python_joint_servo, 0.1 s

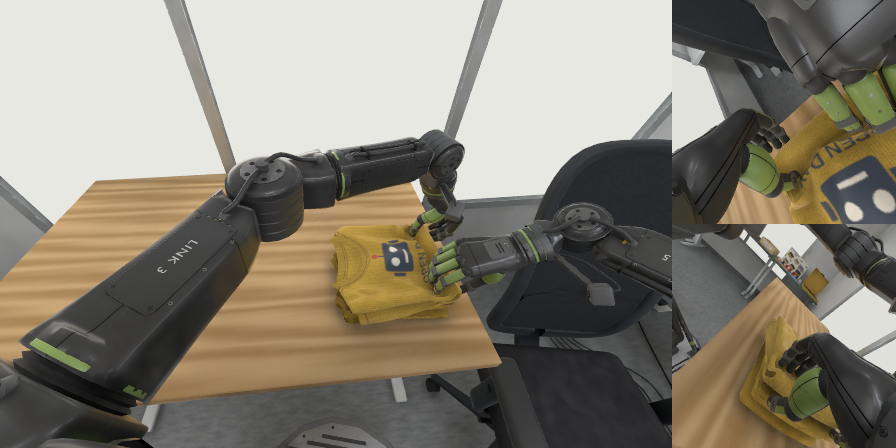R joints 77 63 -88 102 -44 61 96, 401 -174 85, 1 32 -95, -22 93 31, 40, tips 15 19 124, 21 74 125, 4 74 125, -13 75 122, -28 77 109. L joints 90 -12 -94 47 92 -68 -22, 539 -138 86, 7 34 -94, -21 92 32, 40, tips 15 -19 124, 21 -74 125, 4 -75 125, -13 -75 122, -27 -77 109. Torso joints 341. Base. Head 8 45. Camera 103 8 532, 70 10 -71, 14 -99 0
right.servo_j([1.342, 1.107, -1.528, 1.780, -0.762, 1.056, 1.676])
right.gripper.move(0.040)
right.move_thumb(0.015, 0.019, 0.124)
right.move_index(0.021, 0.074, 0.125)
right.move_middle(0.004, 0.074, 0.125)
right.move_ring(-0.013, 0.075, 0.122)
right.move_little(-0.028, 0.077, 0.109)
left.servo_j([1.573, -0.201, -1.633, 0.827, 1.601, -1.181, -0.385])
left.gripper.move(0.040)
left.move_thumb(0.015, -0.019, 0.124)
left.move_index(0.021, -0.074, 0.125)
left.move_middle(0.004, -0.075, 0.125)
left.move_ring(-0.013, -0.075, 0.122)
left.move_little(-0.027, -0.077, 0.109)
torso.move(0.341)
base.move(0.000, 0.000, 0.000)
head.move(0.139, 0.785)

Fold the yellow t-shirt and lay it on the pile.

right.servo_j([1.347, 1.111, -1.526, 1.781, -0.760, 1.062, 1.680])
right.move_thumb(0.015, 0.019, 0.125)
right.move_index(0.021, 0.075, 0.125)
right.move_middle(0.004, 0.075, 0.125)
right.move_ring(-0.013, 0.075, 0.121)
right.move_little(-0.028, 0.076, 0.109)
left.servo_j([1.577, -0.206, -1.629, 0.819, 1.603, -1.186, -0.388])
left.gripper.move(0.041)
left.move_thumb(0.015, -0.019, 0.125)
left.move_index(0.021, -0.075, 0.125)
left.move_ring(-0.013, -0.074, 0.122)
